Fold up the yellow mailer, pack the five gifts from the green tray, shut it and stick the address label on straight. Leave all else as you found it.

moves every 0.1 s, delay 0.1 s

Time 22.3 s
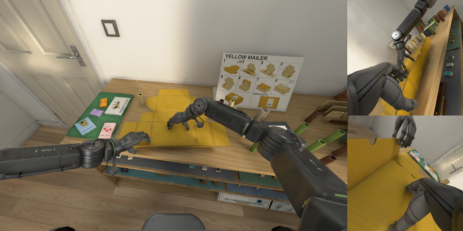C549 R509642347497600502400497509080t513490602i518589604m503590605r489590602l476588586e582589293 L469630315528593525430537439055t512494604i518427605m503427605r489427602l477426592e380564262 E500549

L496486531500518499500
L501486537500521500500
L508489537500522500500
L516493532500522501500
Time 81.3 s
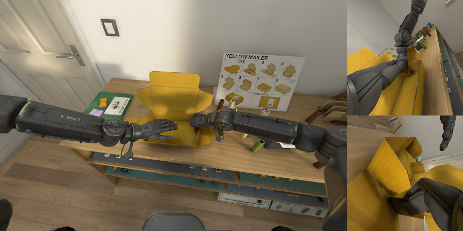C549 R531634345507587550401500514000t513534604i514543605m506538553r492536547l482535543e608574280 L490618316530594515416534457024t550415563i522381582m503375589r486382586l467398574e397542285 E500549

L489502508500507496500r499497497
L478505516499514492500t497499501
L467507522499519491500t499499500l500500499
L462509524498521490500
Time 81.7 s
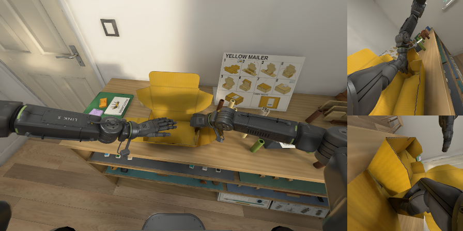C549 R530634345507587550401500514000t513534604i514543605m506538553r492536547l482535543e608574280 L486619320537592511414539466025t547413563i522380581m504371585r485378582l466397572e390552279 E500549

L461509524499521490500
L465511523498520489500
L471521521499517491500
L478533517499513493500
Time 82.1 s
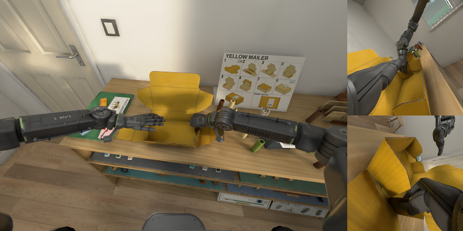C549 R531634345507587550401500514000t513534604i514543605m506538553r492536547l482535543e609574280 L473622328549587498414549488025t547413562i522380581m504371585r485378582l467397571e391565277 E500549

Rt505520491 L488536510499508496500
L496531505
L503522503
L505516505
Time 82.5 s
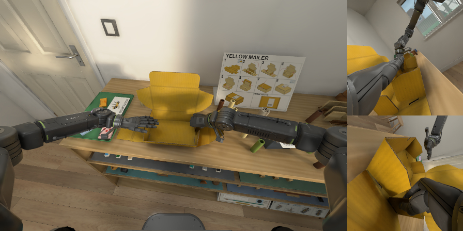C549 R531634345507587550401500514000t513534604i514543605m506538553r492536547l482535543e609574280 L468633332554584493416554495025t547413562i522380581m504371585r485378582l467397571e396572280 E500549

L506512509
L506510513
L506509515
L506510517
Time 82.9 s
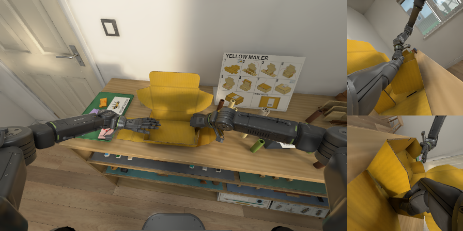C549 R531634345507586550401500514000t513534604i514543605m506538553r492536547l482535543e608574280 L470638336554584492416553495024t547412561i522380581m504371585r485378582l467397571e401576284 E500549

L506510517500500500500t500501502
L505510516499500500500
L504509513498500501500
L504508509498500501500t501502503l500501501
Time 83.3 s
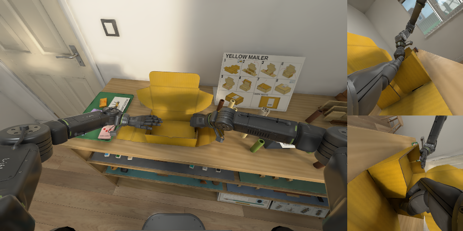C549 R531634345507586550401500514000t513534604i514543605m506538553r492536547l482535543e608574280 L472641342554584491416554495024t547412561i522380581m504371585r485378582l467397571e408579289 E500549

L503508505t500502503l499501501
L502508503498500501500t500502504
Lt499502504
Lt496501504
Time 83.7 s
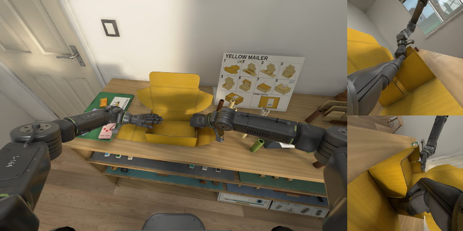C549 R531634346507587550401500514000t512534604i514543605m506538553r492536547l482535543e608574281 L473641345554584490416554494025t550413561i522380581m504371585r485378582l467396570e411580291 E500549

L501508500t496501504l498501502
Lt495501505
hold
Ll498503504
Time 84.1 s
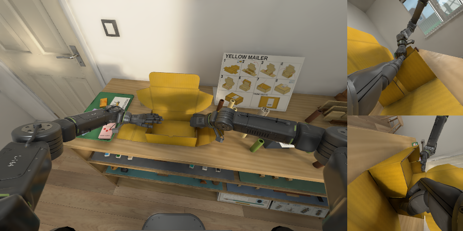C549 R531635346507587550401500514000t513534604i514543605m506538553r492536547l482535543e608574282 L473641345554584490416554495025t549413561i522380581m504371585r485378582l467395569e411580291 E500549

Lt495501505
R500499500t503510496i502489496 Ll498504505
R500497501t499500500i500499500 Lt495501504l498505506
R500496501t500499500i500501500
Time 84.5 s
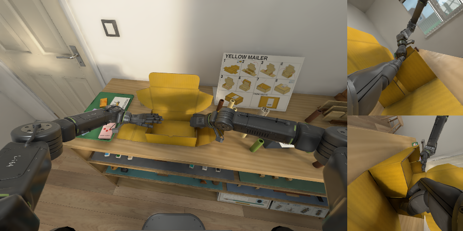C549 R531635346507587550401500514000t513533604i514544605m506538553r492536547l482535543e608574282 L473641345554584491416554495025t547413563i522380581m504371585r485378582l467395569e411580291 E500549

R499496501t500499500i500501500 Ll497505506
R499495501t500499499i500502499 Ll497506506
R500494501t500498500i499504500 Lt498501502
R501482500499500501500t500492500i498514499m500499503r500500501l500499503 Lt499501502
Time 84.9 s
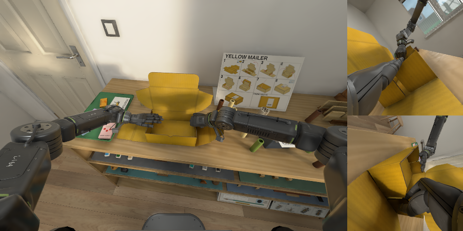C549 R530633346507587549401500514000t512530604i514543606m506538553r492536547l482535543e608574282 L473641345554584491416554495025t544413564i522380581m504371585r485378582l467397572e411580291 E500549

R502463499496501503500t501484500i498524498m500500505r500498505 Ll498503502
R506448496491501508500t500481500i499522498m500500505r500499504l501498505 Lt500501502l498502502
R510444492485501514500t500486500i500515499m500500502l500499503 Ll498501501
R514445489480502519500t500493500i500506501m500499504r500500502l500500502
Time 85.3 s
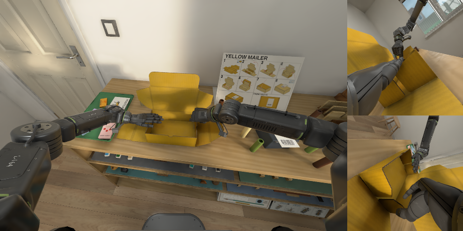C549 R532620345503590544401495515025t513514604i512566604m506538558r492535551l482534547e613565280 L473641345554584491416554495025t545412563i522380581m504371585r485378582l466398572e411580291 E500549

R515448487477502521500t500498500l500500501 Lt498500502
R512457490480501519500m500499504r500500502l500500501
R507474494r500500502l500500501 Lt499501502
Rl500500501 Lt500501502
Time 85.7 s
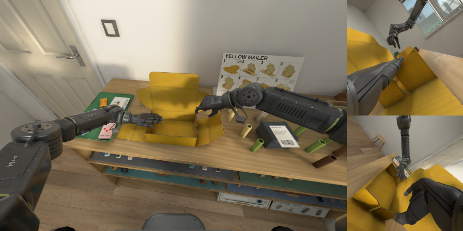C549 R536603340482596522405477521030t512510604i512569605m506536562r492535553l482534548e617562274 L472641345554584491416554495024t546412562i522380581m504371585r485378582l466397571e411580291 E500549

hold
Rr500500501 Ll499503503
Rl501500501 Lt500502503
Rr500499501 Lt500502503
hold
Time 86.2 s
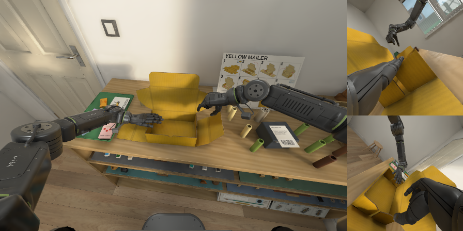C549 R536602339480596519405476521030t512510604i512569605m506536562r492534555l482533550e617562274 L473641345554584491416554495024t546412562i522380581m504371585r485378582l466397572e411580291 E500549

R500501501499500500500l500499501 Lt500502503
Ll499502503
hold
Ll499503503
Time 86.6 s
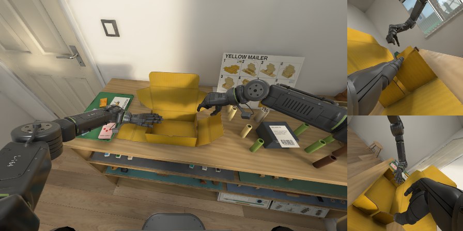C549 R536602339480596519405476521030t512510604i512569605m506536562r492534555l482533550e617562274 L473641345554584491416554495025t546413563i522380581m504371585r485378582l467395570e411580291 E500549

Ll499503503
Ll498504504
Ll498504504
Ri501501500 Ll497503503
Rt500495501i501506501m499501510r500499504 Ll497503502
Rt500488501i503512501m498508527r499501521l501498511 Ll496503502
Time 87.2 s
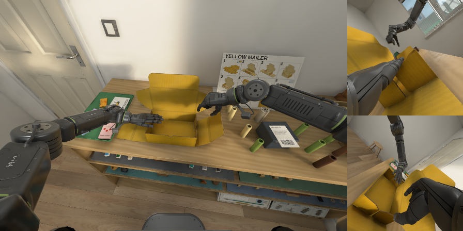C549 R536602339480596519405476521030t512510604i513570605m506536563r492533556l482533551e617562274 L473641345554584491416554495025t545413563i522380581m504371585r485378582l468397572e410579291 E500549

Rt500483499i504514499m498532539r497522542l499508531 Ll496503501
Rt500485498i504514498m498551532r498549542l495535539 Lt501501501l496503501
Rm500545516r499550526l493553525 Ll496503501
Rm500523502r500537505l495544507 Ll496502500
